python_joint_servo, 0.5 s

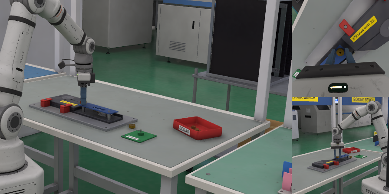R joints -26 15 112 -1 53 53, 469 201 68, 0 -1 -100, 43 90 -1, 31. Torso joints 385. Camera -448 -1467 592, 57 78 -25, 81 -58 5
arm.servo_j([-0.461, 0.256, 1.958, -0.010, 0.932, 0.916])
arm.gripper.move(0.031)
torso.move(0.385)

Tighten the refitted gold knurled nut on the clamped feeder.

arm.servo_j([-0.459, 0.254, 1.959, -0.006, 0.929, -0.230])
